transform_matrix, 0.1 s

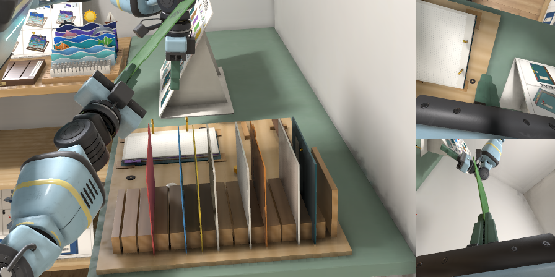R 362 8 266, 38 88 30, -69 5 72, 1. L 435 379 119, -9 0 -100, 0 100 0, 0. Base. Camera 446 -1199 628, 4 92 -38, 100 -6 -5
right matrix: -0.615 -0.694 0.376 0.362 0.481 0.048 0.875 0.008 -0.625 0.719 0.304 0.266; gripper: 0.001
left matrix: -0.996 0.001 -0.091 0.435 0.001 1.000 -0.003 0.379 0.091 -0.003 -0.996 0.119; gripper: 0.000
base: 0.000 0.000 0.000

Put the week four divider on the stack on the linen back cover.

right matrix: -0.652 -0.593 0.473 0.356 0.544 0.068 0.836 0.039 -0.528 0.803 0.278 0.243; gripper: 0.000
left matrix: -0.996 0.001 -0.089 0.435 0.001 1.000 -0.004 0.379 0.089 -0.004 -0.996 0.119
